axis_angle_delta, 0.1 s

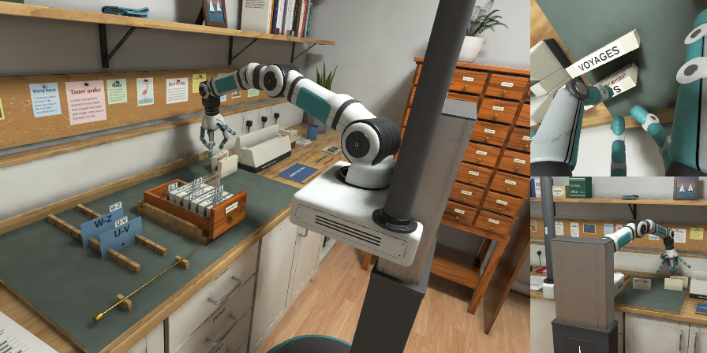R 766 -267 944, 0 -21 -98, 98 17 -4, 34, tips 0 -25 146, 111 -36 131, 15 20 146, -15 20 147, -112 -36 130. Base. Camera -107 855 1410, 44 -81 -39, -85 -51 10

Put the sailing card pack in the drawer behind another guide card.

position: 0.0 -0.1 -0.4; rotation: -0.99 -0.04 0.15 0.1; gripper: 3.4; thumb: 0.0 0.0 0.0; index: 0.3 -0.1 -0.3; middle: 0.0 -0.1 0.0; ring: 0.0 0.0 0.0; little: -0.2 0.0 -0.2
base: 0.0 0.0 0.0
